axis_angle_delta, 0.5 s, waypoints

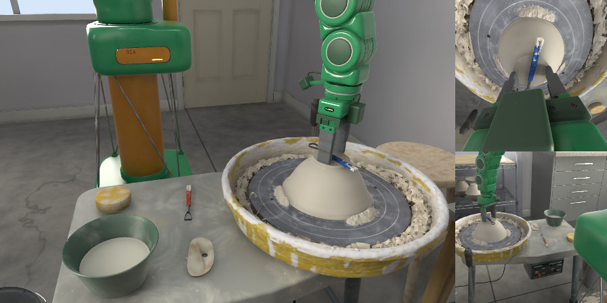R 648 400 656, 0 0 -100, 56 -83 0, 58. Camera 1195 17 966, -86 24 -44, 26 96 1

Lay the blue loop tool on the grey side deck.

position: 0.1 0.0 0.1; gripper: 0.0
